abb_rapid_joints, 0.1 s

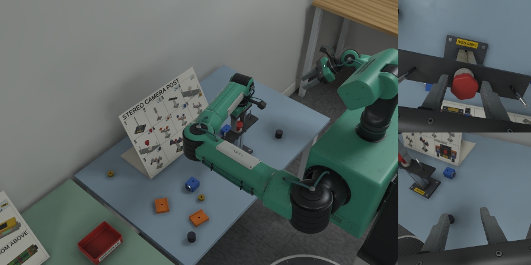R joints -29 60 35 123 -91 62 -26, 472 -445 257, 59 45 -67, 61 -79 0, 48. L joints 84 1 -95 77 -95 84 -101, 572 -123 184, 0 0 -100, -4 100 0, 50. Torso joints 718. Base. Camera -154 943 1444, 46 -53 -71, -75 -66 0
T_ROB_R: MoveAbsJ [-28.7,60.1,35.1,122.6,-91.0,61.7,-26.5], vmax, fine, tool0;
T_ROB_R: g_MoveTo 47.6;
T_ROB_L: MoveAbsJ [84.2,0.5,-95.0,77.2,-94.6,83.8,-100.6], vmax, fine, tool0;
T_ROB_L: g_MoveTo 50.1;
Set_torso [718.2];
Set_base [0.0,0.0,0.0];

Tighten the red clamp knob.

T_ROB_L: MoveAbsJ [84.3,0.5,-95.0,77.2,-94.5,83.8,-101.0], vmax, fine, tool0;
T_ROB_L: g_MoveTo 54.3;
